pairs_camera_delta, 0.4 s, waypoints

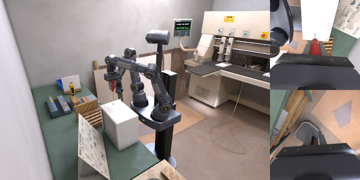R -174 82 1841, 2 90 43, 18 -43 89, 24. L -176 -19 1294, 1 90 43, -84 24 -49, 27. Base. Camera 946, -1 -90 -43

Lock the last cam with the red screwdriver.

R: position x=+0 y=+0 z=+0 | L: position x=-6 y=+16 z=+16 grip=-27
